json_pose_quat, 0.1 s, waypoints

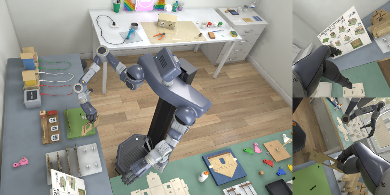R 391 -254 879, 25 27 -93, -27 94 20, 0, tips 14 38 125, 24 52 126, 6 54 125, -11 42 58, -22 42 52. L 450 221 977, 18 -4 -98, -97 17 -18, 96, tips 15 12 123, 21 -106 124, 4 -106 125, -13 -107 122, -28 -104 102. Base. Camera 867 487 2147, -54 -40 -74, -72 68 17
{"right": {"position": [0.391, -0.254, 0.879], "rotation": [0.141, -0.120, 0.975, 0.121], "gripper": 0.000, "thumb": [0.014, 0.038, 0.125], "index": [0.024, 0.052, 0.126], "middle": [0.006, 0.054, 0.125], "ring": [-0.011, 0.042, 0.058], "little": [-0.022, 0.042, 0.052]}, "left": {"position": [0.450, 0.221, 0.977], "rotation": [0.057, -0.638, 0.764, -0.072], "gripper": 0.096, "thumb": [0.015, 0.012, 0.123], "index": [0.021, -0.106, 0.124], "middle": [0.004, -0.106, 0.125], "ring": [-0.013, -0.107, 0.122], "little": [-0.028, -0.104, 0.102]}, "base": [0.000, 0.000, 0.000]}

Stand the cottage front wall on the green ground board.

{"right": {"position": [0.389, -0.272, 0.880], "rotation": [0.124, -0.196, 0.967, 0.103], "thumb": [0.015, 0.047, 0.122], "index": [0.023, 0.048, 0.125], "middle": [0.006, 0.050, 0.123], "ring": [-0.010, 0.042, 0.057], "little": [-0.021, 0.042, 0.052]}}
